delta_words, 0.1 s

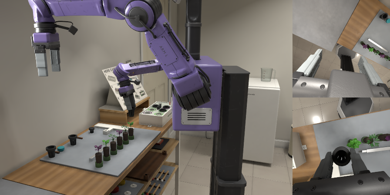R -91 427 1495, 24 97 -11, -38 -1 -93, 44. L -326 129 912, 0 100 0, 7 0 100, 94. Base. Camera 613, 0 24 97, 100 1 0

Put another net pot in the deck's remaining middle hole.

R right 14 down 6 away 92 tipaway 0 close 4 L right 0 B500500500
